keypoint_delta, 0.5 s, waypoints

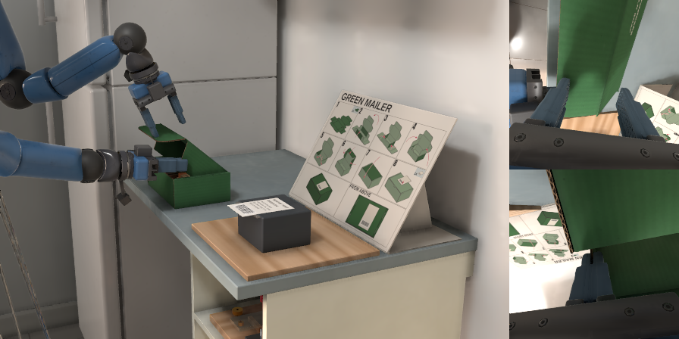R -174 404 1500, 91 9 41, -41 -2 91, 2. L -210 316 1545, 33 93 15, 84 -37 40, 63. Base. Camera 1350, 0 27 96, 100 0 0

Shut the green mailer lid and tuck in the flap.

R501498501498503504502504496 L510522506492509496481502490 B500500500
